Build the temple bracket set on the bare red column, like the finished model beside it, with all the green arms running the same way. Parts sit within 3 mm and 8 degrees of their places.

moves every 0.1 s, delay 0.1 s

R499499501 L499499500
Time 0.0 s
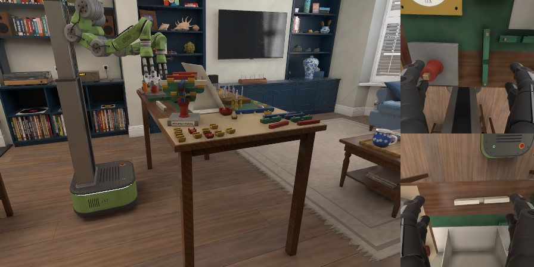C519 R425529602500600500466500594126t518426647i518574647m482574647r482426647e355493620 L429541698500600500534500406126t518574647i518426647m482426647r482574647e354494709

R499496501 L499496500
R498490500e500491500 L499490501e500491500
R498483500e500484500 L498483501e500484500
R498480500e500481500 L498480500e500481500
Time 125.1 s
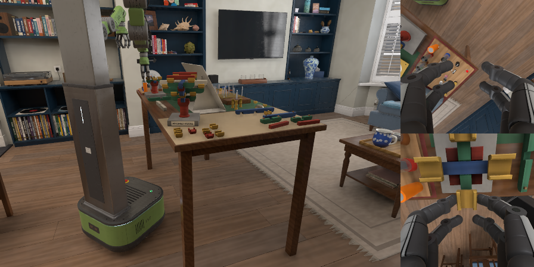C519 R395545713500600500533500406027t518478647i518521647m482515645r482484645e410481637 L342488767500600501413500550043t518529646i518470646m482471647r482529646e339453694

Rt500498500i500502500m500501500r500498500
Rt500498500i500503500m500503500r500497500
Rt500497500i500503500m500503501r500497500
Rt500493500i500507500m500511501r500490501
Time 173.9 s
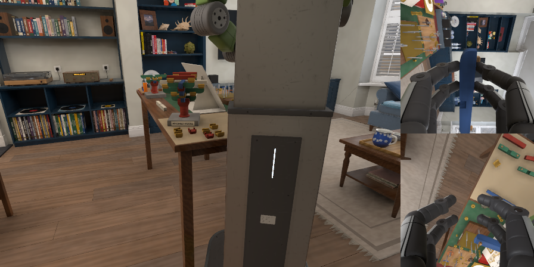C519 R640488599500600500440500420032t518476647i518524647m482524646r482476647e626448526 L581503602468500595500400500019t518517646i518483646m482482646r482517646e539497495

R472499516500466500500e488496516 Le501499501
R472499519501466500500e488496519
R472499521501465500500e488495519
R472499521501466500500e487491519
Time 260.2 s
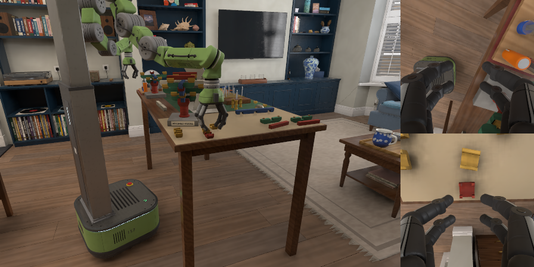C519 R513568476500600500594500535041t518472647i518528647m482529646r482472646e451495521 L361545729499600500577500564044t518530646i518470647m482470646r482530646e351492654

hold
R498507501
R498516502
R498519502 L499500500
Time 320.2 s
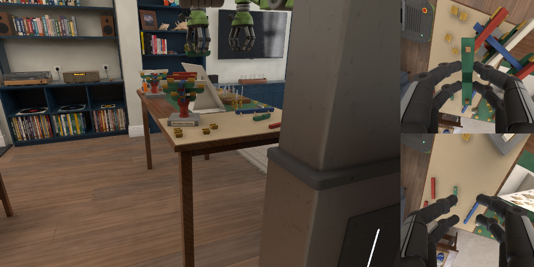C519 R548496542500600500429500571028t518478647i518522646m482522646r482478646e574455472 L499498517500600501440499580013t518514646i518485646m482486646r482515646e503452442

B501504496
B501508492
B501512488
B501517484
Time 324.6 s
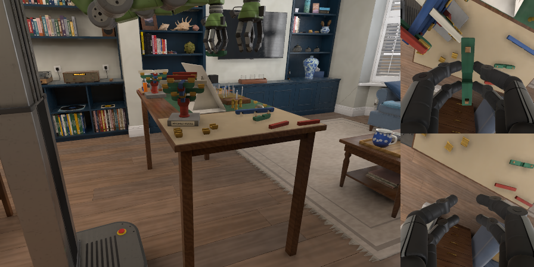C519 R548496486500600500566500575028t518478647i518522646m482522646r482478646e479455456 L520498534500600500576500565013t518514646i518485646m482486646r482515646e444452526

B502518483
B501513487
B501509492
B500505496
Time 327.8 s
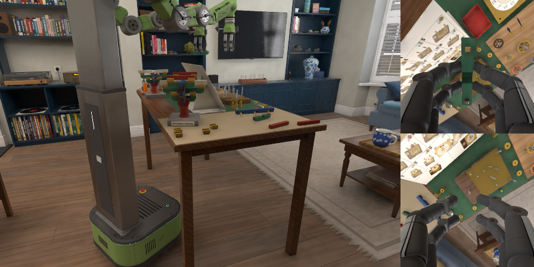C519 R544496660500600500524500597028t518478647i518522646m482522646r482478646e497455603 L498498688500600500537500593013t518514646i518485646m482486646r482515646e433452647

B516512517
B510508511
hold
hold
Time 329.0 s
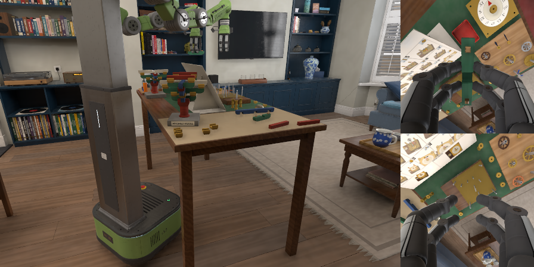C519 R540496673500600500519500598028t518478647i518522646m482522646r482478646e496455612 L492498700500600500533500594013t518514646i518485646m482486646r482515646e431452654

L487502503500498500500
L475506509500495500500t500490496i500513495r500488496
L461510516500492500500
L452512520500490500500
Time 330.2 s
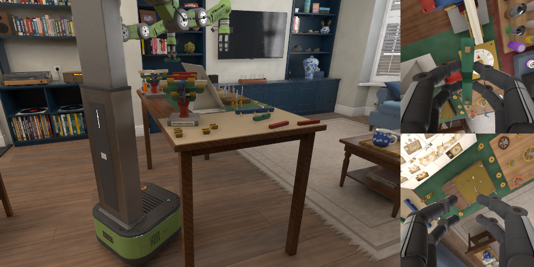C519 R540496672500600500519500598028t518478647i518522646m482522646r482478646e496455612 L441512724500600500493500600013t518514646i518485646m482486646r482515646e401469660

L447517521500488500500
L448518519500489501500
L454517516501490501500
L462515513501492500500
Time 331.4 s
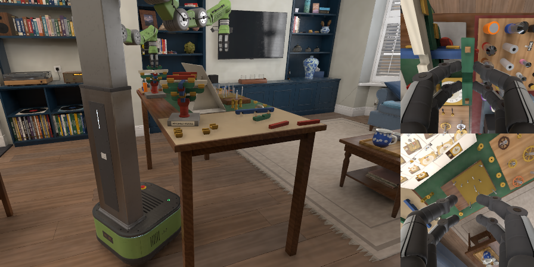C519 R540496673500600500519500598028t518478647i518522646m482522646r482478646e496455612 L408525739499600500468500595013t518514646i518485646m482486646r482515646e388476666

L501498498
hold
hold
hold
L494502498
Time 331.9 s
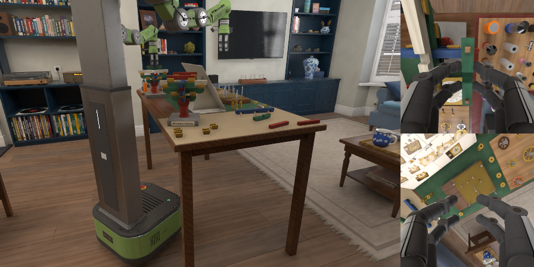C519 R540496673500600500519500598028t518478647i518522646m482522646r482478646e496455612 L408525739499600500468500595013t518514646i518485646m482486646r482515646e388476666

L488505497
L487506497
L490505497501500500500
L494505498
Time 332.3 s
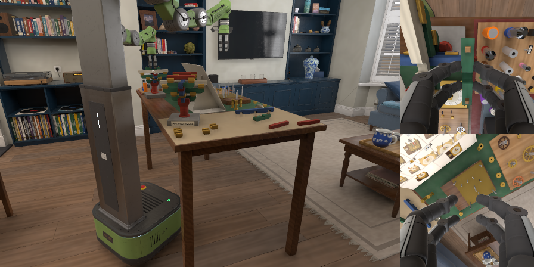C519 R540496673500600500519500598028t518478647i518522646m482522646r482478646e496455612 L403528739500600500468500595013t518514646i518485646m482486646r482515646e386478664

L497505498
L499505498
L499504499
hold
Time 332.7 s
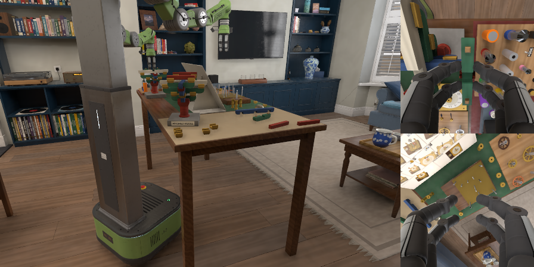C519 R540496673500600500519500598028t518478647i518522646m482522646r482478646e496455612 L402531739499600500468500595013t518514646i518485646m482486646r482515646e385479664

hold
L500499498
hold
Lt500492496i500510496m500510496r500490496
Lt500497499i500503499m500503499r500496499
Lt500501500i500499500m500499500r500501500
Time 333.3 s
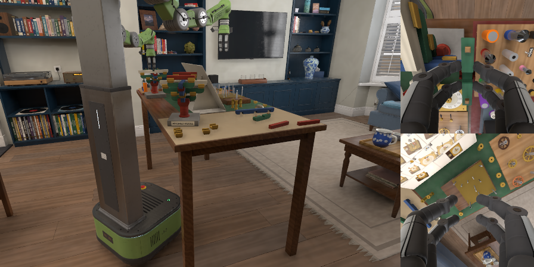C519 R540496673500600500519500598028t518478647i518522646m482522646r482478646e496455612 L402531739500600500468500595014t518514646i518485646m482486646r482515646e385479664

Lt500502500i500499500m500499500
Lt500502500i500498500m500499500r500502500
Lt500502500i500498500m500498500r500502500
Lt500505500i500495500m500494500r500506500
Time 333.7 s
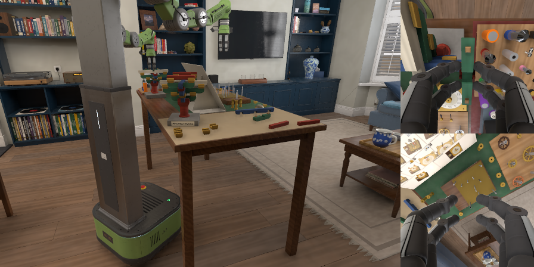C519 R540496673500600500519500598028t518478647i518522646m482522646r482478646e496455612 L402531739499600500468500595018t518517646i518483646m482484647r482517647e385479664

Lt500506500i500494500m500493500r500506500
hold
hold
hold
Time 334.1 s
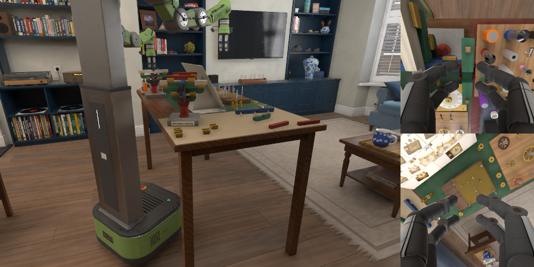C519 R540496673500600500519500598028t518478647i518522646m482522646r482478646e496455612 L402531739499600500468500595029t518522646i518478646m482478647r482522647e385479664

hold
R505504488500498500500 L499490498500500499500
R512511477500496500500 L496479499500499499500
R519518464500493500500 L488469500500497500500
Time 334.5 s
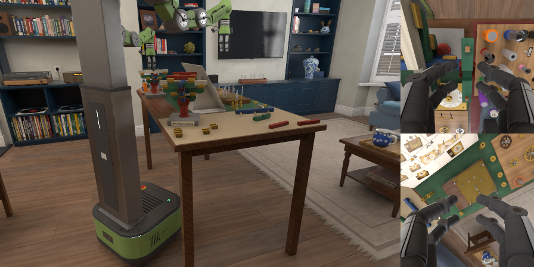C519 R542498668500600500517500599028t518478647i518522646m482522646r482478646e496457609 L402527739500600500467500595030t518523646i518477646m482477647r482523647e385477664

R524522456500492500500 L479463501500495500500
R526525452500491500500 L469460503500493500500
R527526451500490500500 L461460505500492500500
R527526451500490500500 L456462507500491500500
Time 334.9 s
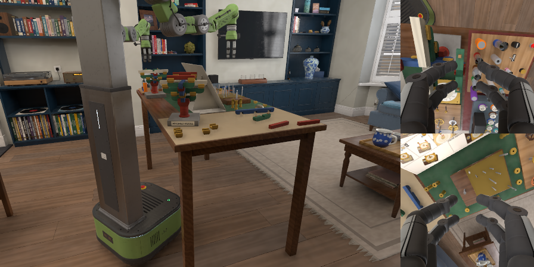C519 R553509649500600501503499600028t518478647i518522646m482522646r482478646e498467597 L389510741501600501459500591031t518523646i518477646m482477647r482523647e380468667

R527526451499490500500 L454465507499490500500
R527526451499491500500 L454467507499490500500
R526526451500491500500 L456469507500491500500
R527526450500490500500 L460472506500492501500
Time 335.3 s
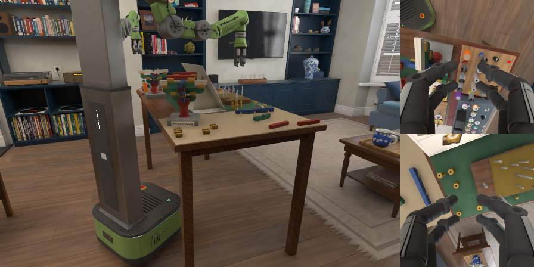C519 R563520627500600501489499599028t518478647i518522646m482522646r482478646e501475585 L370496746501600500446501584031t518523646i518477646m482477647r482523647e371457672

R527526450499490500500 L466476504500492501500
R526526451499491499500e508507480 L475482502500494500500e493491506
R524527451500491499500 L484488501501497500500
R521528450500490500500 L492494500
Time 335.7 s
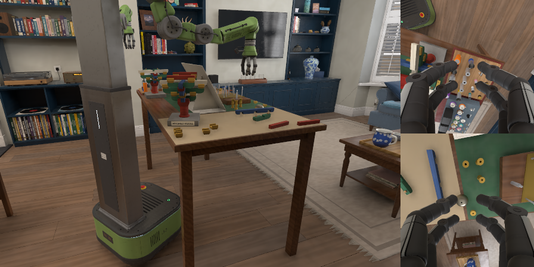C519 R574532606500600500474500597028t518478647i518522646m482522646r482478646e504479575 L359488748501600500439501579031t518523646i518477646m482477647r482523647e366451675

R517530448500490500500 L497498499500499501500
R513530448500490499500 L500499499
R509531448500490499500 L501499499500500500500
R506531448500491499500
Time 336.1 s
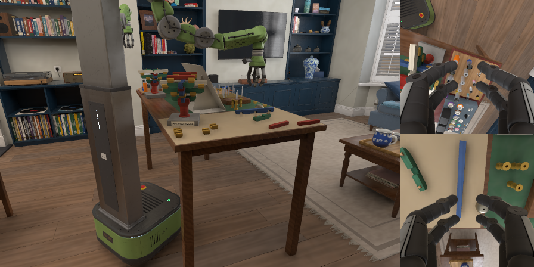C519 R579545583500600501459499591028t518478647i518522646m482522646r482478646e504484565 L358488749500600500438500579031t518523646i518477646m482477647r482523647e366450676

R503533448499491499500
R503532448499490499500
R503532449500490500500
R503528455500492500500
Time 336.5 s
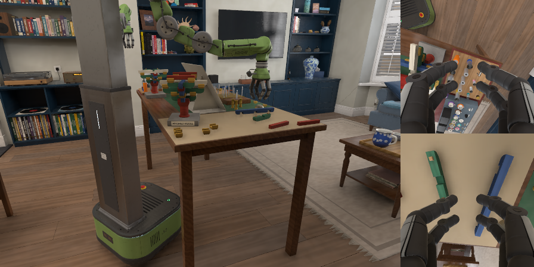C519 R580560561500600501447499585028t518478647i518522646m482522646r482478646e504489556 L358488748501600500438500579031t518523646i518477646m482477647r482523647e366450676

R502523462500493499500
R501517472499495499500e500504493 Le501493498
R501511480499497499500
R500505490500498500500
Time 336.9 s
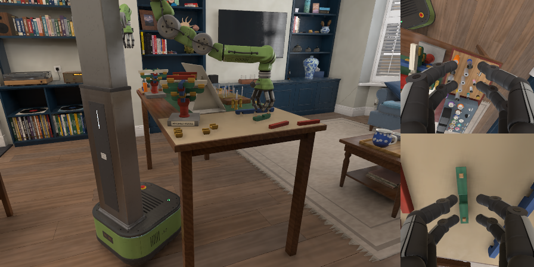C519 R581568548500600500440500580028t518478647i518522646m482522646r482478646e505490551 L358488748501600500438500579031t518523646i518477646m482477647r482523647e366448675

R499502497500499500500
hold
hold
hold
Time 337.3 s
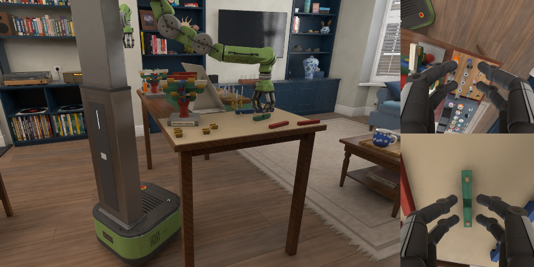C519 R580569548500600500439500580028t518478647i518522646m482522646r482478646e505490551 L358488749501600500438500579031t518523646i518477646m482477647r482523647e366448675

hold
hold
R500499500 L498500499
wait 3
R500506499
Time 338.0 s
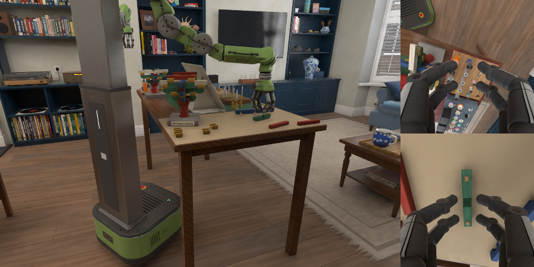C519 R581569548500600500439500580028t518478647i518522646m482522646r482478646e505490551 L358488749501600500438500579031t518523646i518477646m482477647r482523647e366449675

R500513499
R499515499
R500512499
R499510499
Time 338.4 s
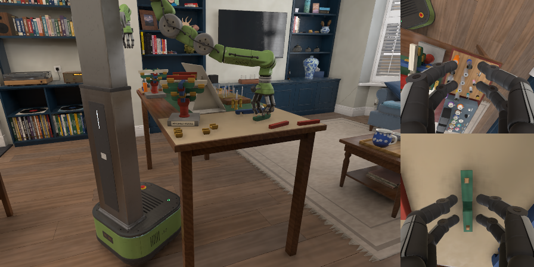C519 R581574548500600500439500580028t518478647i518522646m482522646r482478646e507491551 L358488749501600500438500579031t518523646i518477646m482477647r482523647e366449675

R499507499
hold
R500500500
hold
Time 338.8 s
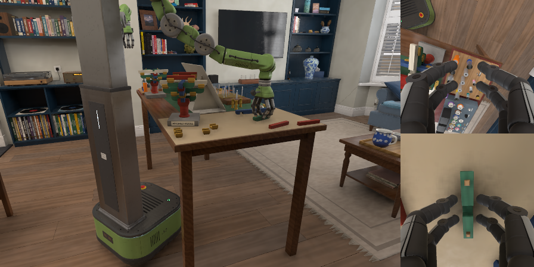C519 R581576548500600500439500580028t518478647i518522646m482522646r482478646e507491551 L358488749501600500438500579031t518523646i518477646m482477647r482523647e366449675

Rt500504500i500498500m500498500r500502500
Rt500506500i500495500m500495500r500504500
hold
Rt500505500i500495500m500495500r500504500
Ri500495500m500495500r500504500
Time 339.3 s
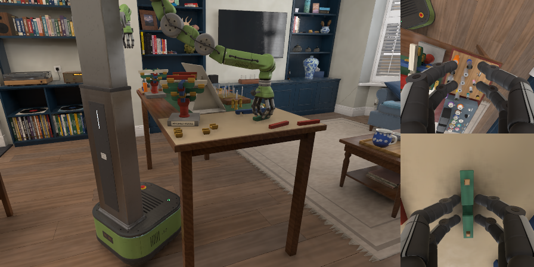C519 R581577548500600500439500580019t518484647i518518646m482518646r482482646e507491551 L358488749501600500438500579031t518523646i518477646m482477647r482523647e366449675

Rr500504500
Rt500504498i500495498m500496498r500504498
Rt500508496i500490496m500491496r500509496
R499500499t500511496i500487495m500488495r500512495
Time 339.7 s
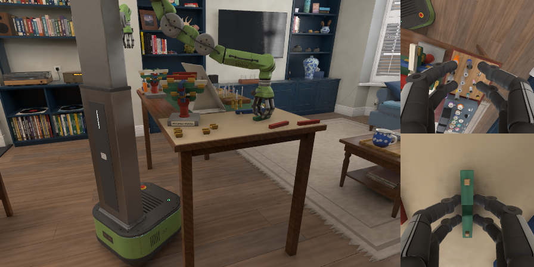C519 R581576548500600500439500580015t518485647i518516647m482515646r482484646e507491551 L358488749501600500438500579031t518523646i518477646m482477647r482523647e366449675

Rt500510496i500487495m500488495
Ri500486494m500488495r500512496
hold
hold
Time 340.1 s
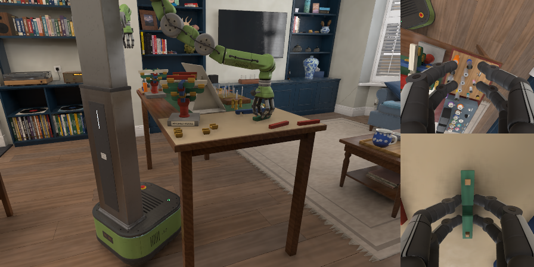C519 R581577548500600500439500580013t518486646i518515646m482515646r482485646e507491551 L358488749501600500438500579031t518523646i518477646m482477647r482523647e366449675

R499489502
R497478507500501500500
R495467515
R491459524500501500500
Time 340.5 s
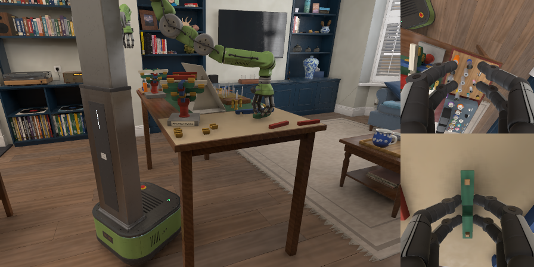C519 R580571550500600500440500580013t518486646i518515646m482515646r482485646e504491552 L358488748500600500438500579031t518523646i518477646m482477647r482523647e366449675

R488454531500502500500
R485453535
R482455538500502501500
R479458540
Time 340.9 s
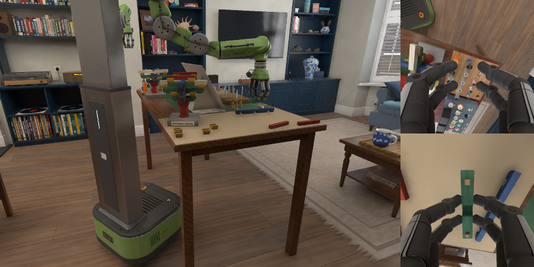C519 R576551564501600500442501581013t518486646i518515646m482515646r482485646e497489558 L358488749501600500438500579031t518523646i518477646m482477647r482523647e366449675

R475462541500502501500
R472465541
R468469542501502501500
R465472543501502501500
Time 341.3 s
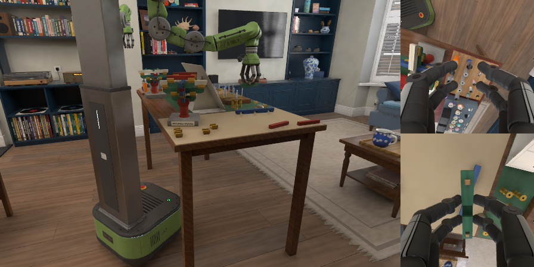C519 R565535582501600500444501583013t518486646i518515646m482515646r482485646e490487564 L358488749501600500438500579031t518523646i518477646m482477647r482523647e366449675

R463476544500502501500
R462478544500502501500
R462481544
R462482544500502501500
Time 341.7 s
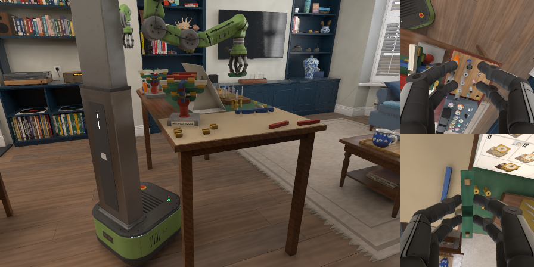C519 R550525602501600500447501585013t518486646i518515646m482515646r482485646e483484569 L358488749501600500438500579031t518523646i518477646m482477647r482523647e366449675

R461484544500502501500
R461484544501502501500
R461484544501502501500
R461484544501502501500
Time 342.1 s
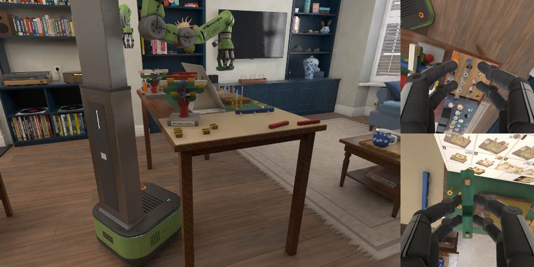C519 R534518623501600500449501586013t518486646i518515646m482515646r482485646e478481576 L358488749501600500438500579031t518523646i518477646m482477647r482523647e366449675

R462483544500502501500
R462483543500502501500
R461482542
R460482541501501500500
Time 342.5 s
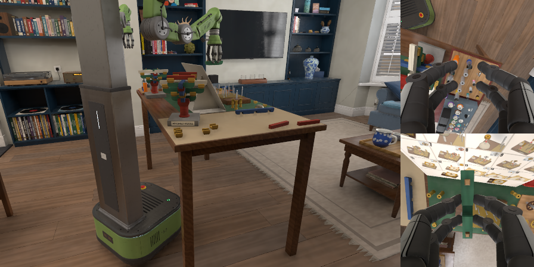C519 R518511643500600499452501588013t518486646i518515646m482515646r482485646e475475586 L358488749501600500438500579031t518523646i518477646m482477647r482523647e366449675

R458482540501502500500
R456484538501502501500
R454486536501502501500
R452489533501502501500
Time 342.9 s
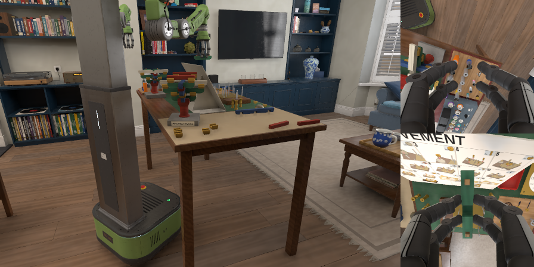C519 R500504662500600499454501589013t518486646i518515646m482515646r482485646e471468597 L358488749501600500438500579031t518523646i518477646m482477647r482523647e366449675

R449492530501502500500
R447495528501502500500
R446500526501502501500
R446504523501502501500
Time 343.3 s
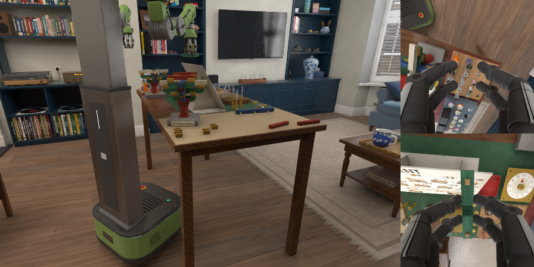C519 R478501676501600499457501590013t518486646i518515646m482515646r482485646e462466607 L358488749501600500438500579031t518523646i518477646m482477647r482523647e366449675

R445510521501502501500
R446515520501502500500
R447520518501503500500
R448524517
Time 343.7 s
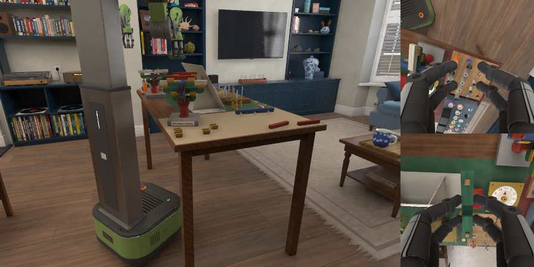C519 R455507687501600499460501592013t518486646i518515646m482515646r482485646e452472616 L358488749501600500438500579031t518523646i518477646m482477647r482523647e366449675

R450528516501502501500
R452529514501502501500
R457527512502502501500
R464523510
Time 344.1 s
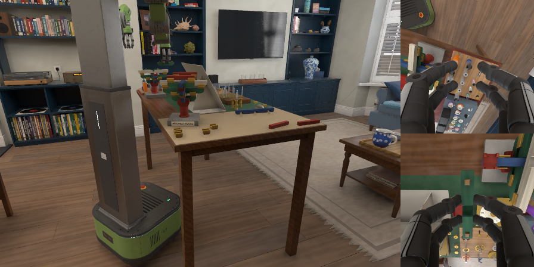C519 R436517695500600498463502593013t518486646i518515646m482515646r482485646e444476622 L358488749501600500438500579031t518523646i518477646m482477647r482523647e366449675

R474517507501501501500
R483511504 L501498497
R493505502
R499501499
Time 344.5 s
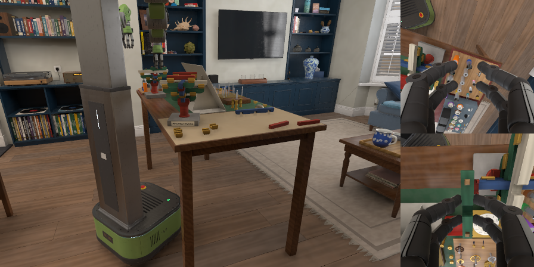C519 R423525700500600499465501594013t518486646i518515646m482515646r482485646e438473625 L358488749501600500438500579031t518523646i518477646m482477647r482523647e366449675

R501499498501500500500
hold
R500499497
R495502496
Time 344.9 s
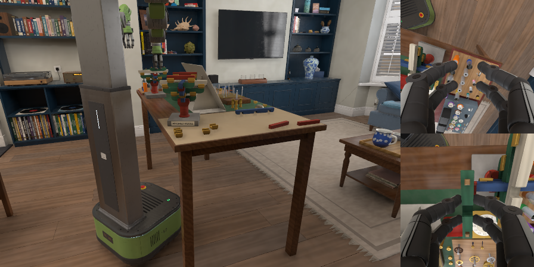C519 R422526700500600500465500594013t518486646i518515646m482515646r482485646e438474625 L358488749501600500438500579031t518523646i518477646m482477647r482523647e366448675

R489504495
R489504495501500500500
R492504496
R495505496
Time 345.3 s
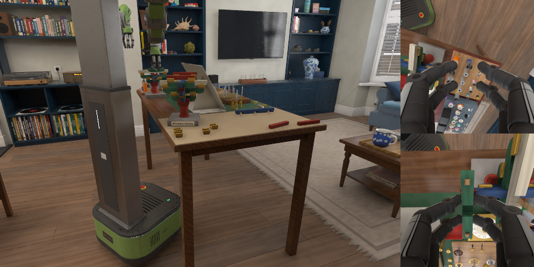C519 R418528699500600500465500594013t518486646i518515646m482515646r482485646e436475624 L358488749501600500438500579031t518523646i518477646m482477647r482523647e366448675

R498505497
R500504498500500501500
R500503498
hold
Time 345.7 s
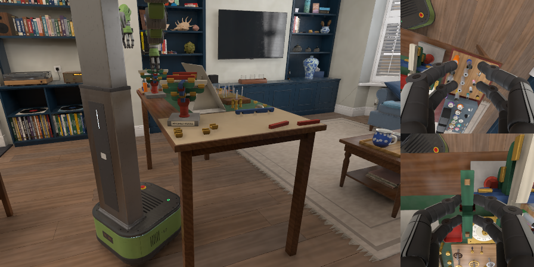C519 R417530699499600500465500594013t518486646i518515646m482515646r482485646e436475623 L358488749501600500438500579031t518523646i518477646m482477647r482523647e366448675

R500500497
hold
hold
hold
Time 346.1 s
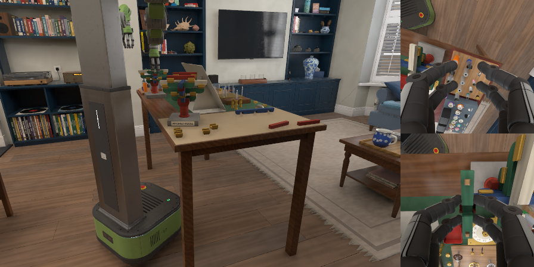C519 R417531699499600500465500594013t518486646i518515646m482515646r482485646e436476623 L358488749501600500438500579031t518523646i518477646m482477647r482523647e366448675

hold
R502499498
R502498497
hold
hold
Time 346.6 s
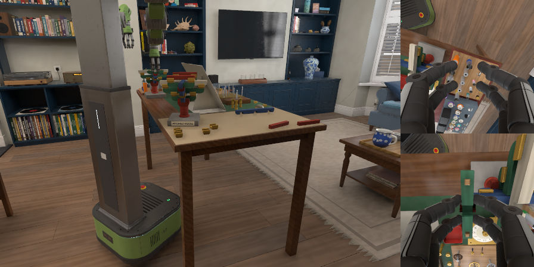C519 R417531699499600500465500594013t518486646i518515646m482515646r482485646e436476623 L358488749501600500438500579031t518523646i518477646m482477647r482523647e366448675

hold
Ri500487495m500490497r500510496
Rt500504499i500494498m500496499r500505499
Rt500499500i500501500m500501500r500499500
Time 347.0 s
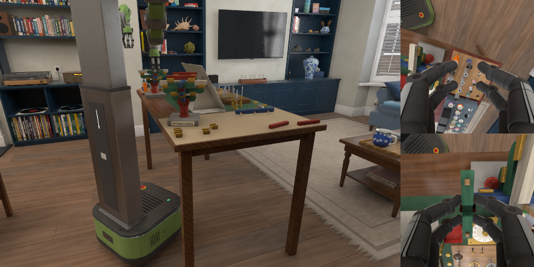C519 R417531698499600500465500594013t518486646i518515646m482515646r482485646e436476623 L358488749501600500438500579031t518523646i518477646m482477647r482523647e366448675

hold
Rt500498500i500502500m500501500r500498500
Rt500498500i500502500m500502500r500498500
Rt500496500i500504500m500504500r500496500
